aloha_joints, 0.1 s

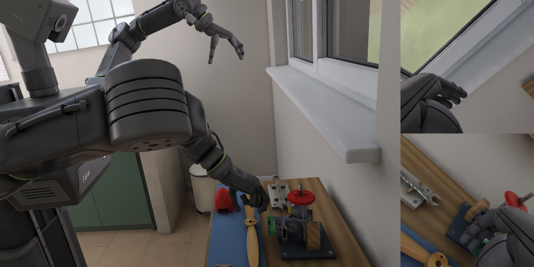R joints 107 19 -122 116 55 -72 117, 482 -37 60, 0 -1 -100, 99 -15 0, 39, tips 13 14 104, 20 65 105, 5 65 105, -8 34 56, -18 32 50. L joints -9 127 33 104 111 -67 34, 480 306 386, 0 0 -100, -100 0 0, 81, tips 13 10 103, 18 -89 104, 3 -90 105, -11 -90 102, -24 -88 86. Torso joints 680. Base. Camera 450 -599 448, -9 94 -31, 99 5 -15
[-0.157, 2.216, 0.582, 1.810, 1.944, -1.174, 0.587, 1.00, 0.013, 0.010, 0.103, 0.018, -0.089, 0.104, 0.003, -0.090, 0.105, -0.011, -0.090, 0.102, -0.024, -0.088, 0.086, 1.875, 0.333, -2.136, 2.032, 0.966, -1.254, 2.037, 0.48, 0.013, 0.014, 0.104, 0.020, 0.065, 0.105, 0.005, 0.065, 0.105, -0.008, 0.034, 0.056, -0.018, 0.032, 0.050, 0.680, 0.000, 0.000, 0.000]

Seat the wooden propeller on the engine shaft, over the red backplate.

[-0.158, 2.216, 0.582, 1.809, 1.944, -1.174, 0.586, 1.00, 0.013, 0.010, 0.103, 0.018, -0.089, 0.104, 0.003, -0.090, 0.105, -0.011, -0.090, 0.102, -0.024, -0.088, 0.086, 1.854, 0.318, -2.142, 2.016, 0.949, -1.252, 2.047, 0.48, 0.013, 0.014, 0.104, 0.020, 0.065, 0.105, 0.005, 0.065, 0.105, -0.009, 0.034, 0.055, -0.018, 0.032, 0.051, 0.680, 0.000, 0.000, 0.000]
